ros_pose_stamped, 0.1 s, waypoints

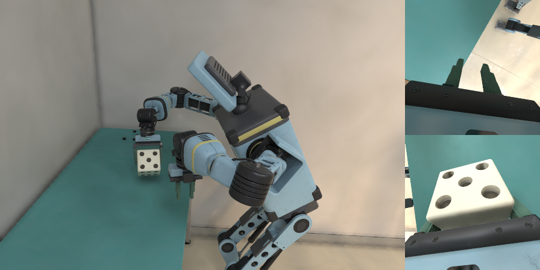R 500 -110 92, -2 34 -94, 100 5 0, 100. L 368 255 143, -1 0 -100, -99 -11 1, 36. Base. Camera 477 1219 786, -15 -91 -39, -99 14 5
right_pose: {position: {x: 0.5000, y: -0.1098, z: 0.0922}, orientation: {x: -0.677, y: -0.715, z: -0.121, w: 0.127}}
right_gripper: {position: 0.1000}
left_pose: {position: {x: 0.3684, y: 0.2553, z: 0.1434}, orientation: {x: 0.744, y: -0.668, z: -0.003, w: 0.002}}
left_gripper: {position: 0.0359}
base: {forward: 0.0000, left: 0.0000, turn_left: 0.000}

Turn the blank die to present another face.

right_pose: {position: {x: 0.4992, y: -0.1118, z: 0.0927}, orientation: {x: -0.653, y: -0.687, z: -0.221, w: 0.230}}
right_gripper: {position: 0.0850}
left_pose: {position: {x: 0.3686, y: 0.2546, z: 0.1447}, orientation: {x: 0.746, y: -0.666, z: -0.001, w: 0.003}}
base: {forward: -0.0003, left: 0.0001, turn_left: 0.000}
